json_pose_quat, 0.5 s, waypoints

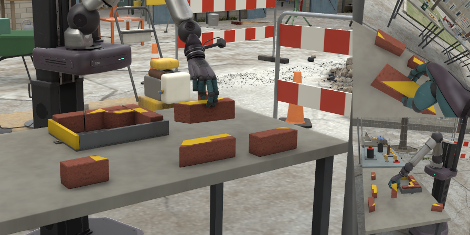R 597 12 923, 2 0 -100, 84 -54 1, 42, tips 15 18 124, 24 75 125, 7 76 125, -10 43 56, -22 41 51. Base. Camera 1631 -1463 1340, -60 76 -25, 79 62 0
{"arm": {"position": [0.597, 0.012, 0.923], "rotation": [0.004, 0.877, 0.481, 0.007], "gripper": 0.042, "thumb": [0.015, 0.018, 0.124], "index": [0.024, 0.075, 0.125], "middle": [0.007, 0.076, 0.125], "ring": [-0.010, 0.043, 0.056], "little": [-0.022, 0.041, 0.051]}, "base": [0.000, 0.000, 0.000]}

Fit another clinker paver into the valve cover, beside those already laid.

{"arm": {"position": [0.520, -0.035, 0.953], "rotation": [0.027, 0.991, 0.133, 0.005], "gripper": 0.027, "thumb": [0.019, 0.052, 0.113], "index": [0.022, 0.058, 0.121], "middle": [0.006, 0.058, 0.119], "little": [-0.021, 0.041, 0.052]}, "base": [-0.001, 0.000, 0.000]}
